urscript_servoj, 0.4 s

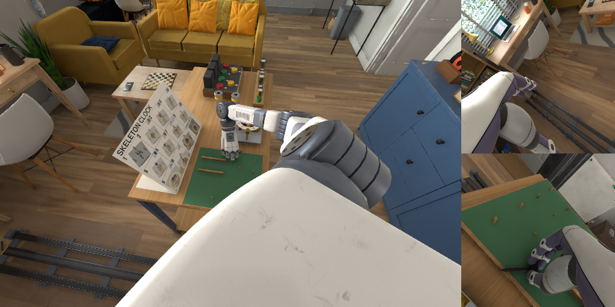R joints 24 50 -35 61 82 -99 -142, 390 -450 23, 0 0 -100, -72 69 0, 7, tips 15 34 124, 24 55 125, 6 56 125, -10 40 66, -21 39 59. L joints 95 43 -68 113 68 -97 64, 539 151 493, 0 0 -100, -100 0 0, 96, tips 15 12 123, 21 -106 124, 4 -106 125, -13 -107 122, -28 -104 102. Torso joints 837. Base. Head -52 55. Camera 95 -56 737, 36 -45 -82, -78 -62 0
servoj([0.4260, 0.8679, -0.6056, 1.0566, 1.4360, -1.7323, -2.4738]) # right
rq_move(237) # right
set_thumb([0.015, 0.034, 0.124]) # right
set_index([0.024, 0.055, 0.125]) # right
set_middle([0.006, 0.056, 0.125]) # right
set_ring([-0.010, 0.040, 0.066]) # right
set_little([-0.021, 0.039, 0.059]) # right
servoj([1.6517, 0.7499, -1.1880, 1.9676, 1.1885, -1.7016, 1.1136]) # left
rq_move(0) # left
set_thumb([0.015, 0.012, 0.123]) # left
set_index([0.021, -0.106, 0.124]) # left
set_middle([0.004, -0.106, 0.125]) # left
set_ring([-0.013, -0.107, 0.122]) # left
set_little([-0.028, -0.104, 0.102]) # left
set_torso([0.837])
set_base([0.000, 0.000, 0.0000])
set_head([-0.9009, 0.9590])

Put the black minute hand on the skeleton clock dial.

servoj([0.4209, 0.8839, -0.5969, 1.0891, 1.4471, -1.7446, -2.4546]) # right
rq_move(255) # right
set_thumb([0.015, 0.041, 0.122]) # right
set_index([0.023, 0.053, 0.124]) # right
set_middle([0.006, 0.052, 0.123]) # right
set_ring([-0.010, 0.040, 0.060]) # right
set_little([-0.021, 0.040, 0.055]) # right
